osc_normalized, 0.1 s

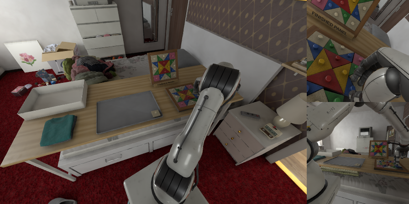R 471 -592 63, 1 -2 -100, 93 -37 1, 21, tips 21 46 177, 34 87 178, 9 88 178, -14 57 94, -30 55 84. Base. Camera 11 113 728, 60 -35 -72, -50 -86 0

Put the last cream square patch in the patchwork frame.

[0.003, 0.069, 0.043, 0.005, -0.005, 0.025, 0.69, 0.000, 0.000, 0.000, 0.000, 0.000, 0.000, 0.000, 0.000, 0.000, 0.000, 0.000, 0.000, 0.000, 0.000, 0.000, 0.000, 0.000, 0.000]
